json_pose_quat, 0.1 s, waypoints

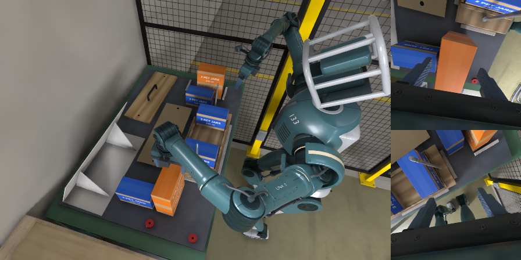R 336 -217 284, 22 -6 -97, -28 -96 0, 82. L 512 289 238, 1 0 -100, -100 1 -1, 90. Base. Camera 323 648 985, 16 -59 -79, -96 -28 1
{"right": {"position": [0.336, -0.217, 0.284], "rotation": [0.015, 0.983, -0.140, 0.116], "gripper": 0.082}, "left": {"position": [0.512, 0.289, 0.238], "rotation": [0.003, -0.703, 0.711, -0.003], "gripper": 0.090}, "base": [0.000, 0.000, 0.000]}

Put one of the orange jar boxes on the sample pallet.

{"right": {"position": [0.337, -0.216, 0.283], "rotation": [0.016, 0.983, -0.139, 0.117]}, "left": {"position": [0.513, 0.288, 0.232], "rotation": [0.003, -0.706, 0.708, -0.002]}, "base": [0.000, 0.000, 0.001]}
